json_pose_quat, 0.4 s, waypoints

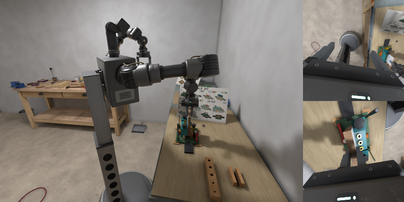R 464 -257 194, 0 0 -100, -79 61 0, 18. L 359 260 488, 1 0 -100, 57 -82 0, 110. Base. Camera -157 -1001 691, 38 85 -37, 90 -43 -5
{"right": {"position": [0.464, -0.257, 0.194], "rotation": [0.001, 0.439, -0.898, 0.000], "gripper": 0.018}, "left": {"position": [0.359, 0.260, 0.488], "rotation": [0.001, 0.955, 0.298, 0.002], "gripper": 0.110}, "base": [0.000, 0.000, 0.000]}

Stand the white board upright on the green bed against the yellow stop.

{"right": {"position": [0.465, -0.257, 0.185], "rotation": [-0.001, 0.439, -0.898, 0.001], "gripper": 0.000}, "left": {"position": [0.359, 0.260, 0.489]}, "base": [0.000, 0.000, 0.001]}
